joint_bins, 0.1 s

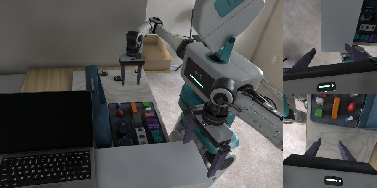R joints 118 86 -108 132 -79 91 -32, 316 -324 994, 2 10 -99, 98 -21 0, 74. L joints 128 68 -96 113 116 -111 50, 350 320 1147, 0 0 -100, 0 -100 0, 128. Torso joints 382. Base. Camera 770 664 1749, -38 -70 -61, -91 40 10

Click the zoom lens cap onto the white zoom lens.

126 139 131 120 124 135 110 148 128 128 128 128 128 128 128 255 128 128 128 128
